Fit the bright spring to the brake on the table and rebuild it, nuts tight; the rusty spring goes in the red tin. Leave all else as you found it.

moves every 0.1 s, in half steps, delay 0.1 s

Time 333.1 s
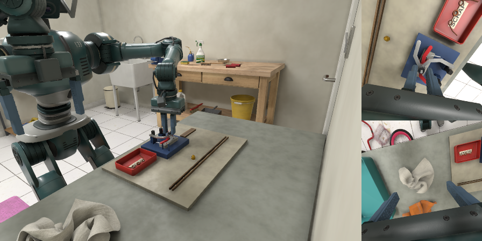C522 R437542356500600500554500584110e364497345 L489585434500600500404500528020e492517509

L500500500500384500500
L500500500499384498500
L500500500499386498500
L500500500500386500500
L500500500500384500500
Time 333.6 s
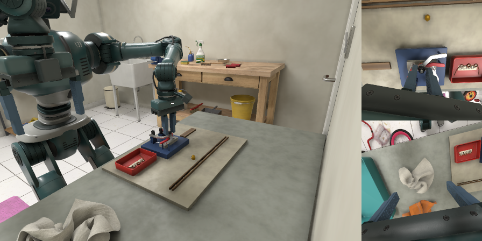C522 R437542356499600500554500584110e364497345 L489585434500600500431500428020e492516509

L500500500502384499500
L500500500502384499500e500494500
L500500500500384500500
L500502500500386500500
L500502500500386500500
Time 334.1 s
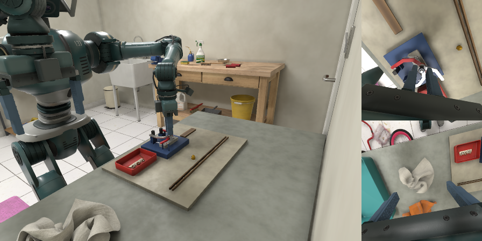C522 R437542356499600500554500584110e364496345 L489585434500600500532500405020e492516508

L500500500500388500487e499492496
L500498500500424500500
L500498500500470500500
L500498500500494500500
L500498500500502500500
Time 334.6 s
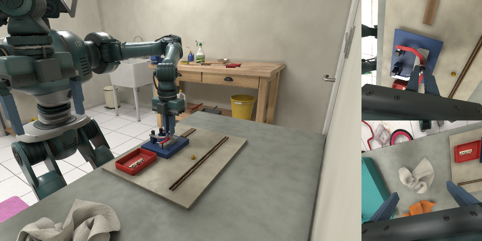C522 R438542356499600500554500584110e364497345 L489586434500600500584500446012e492515508

L500498500500540500500
L500498500500586500500
L500498500500610500500
L500498500500614500500
L500498500500614500500
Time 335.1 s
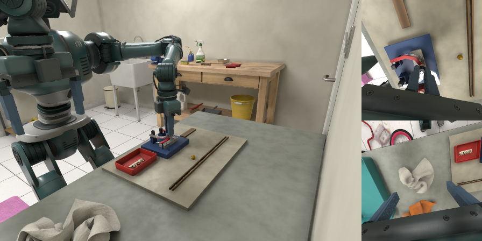C522 R438542356499600500554500584110e364497345 L489586434500600500535500406012e492516508

L500498500500616500500e500500500
L500498500498616501500
L500498500500616503500
L500498500500614500500e500500500
L500498500500614500500
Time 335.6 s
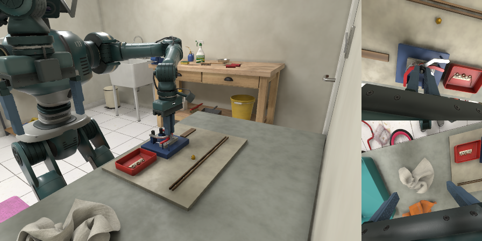C522 R438542356499600500554500584110e364497345 L489586434500600500433500426012e492517509

L500498500500616500500
L500498500500616500500
L498498501498616501500e500498500
L498498501500616503500
L498498501501616502500
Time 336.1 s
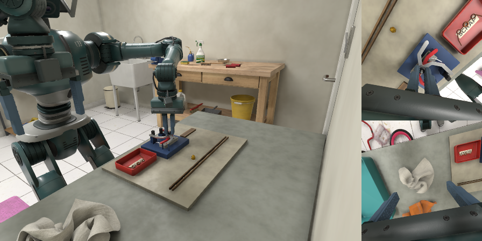C522 R438542356499600500554500584110e364496345 L489586434500600500403500525012e492517509

L498498501500614500500
L498498501500614500500
L500498500501616502500e500498500
L500498500501616502500
L500498500500616500500
